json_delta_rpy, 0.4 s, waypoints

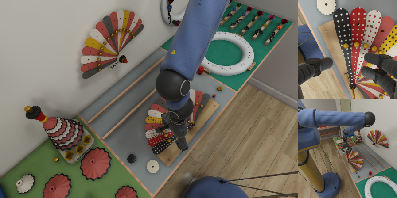R 498 -42 881, 2 1 -100, 91 -41 1, 58, tips 0 -40 164, 15 42 167, -15 39 166. Base. Camera 377 166 1590, 40 -32 -86, -72 -69 -8

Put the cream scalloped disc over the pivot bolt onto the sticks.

{"arm": {"position": {"x": -1.2, "y": 42.6, "z": 7.3}, "rotation": {"roll": -0.4, "pitch": 0.4, "yaw": -30.3}, "grip": 0.37, "thumb": {"thumb_x": 0.0, "thumb_y": -0.1, "thumb_z": -0.2}, "index": {"index_x": 0.0, "index_y": -3.2, "index_z": -1.2}, "middle": {"middle_x": 0.0, "middle_y": -0.3, "middle_z": 0.0}}, "base": {"forward": -0.1, "left": -0.1, "turn_left": 0.0}}
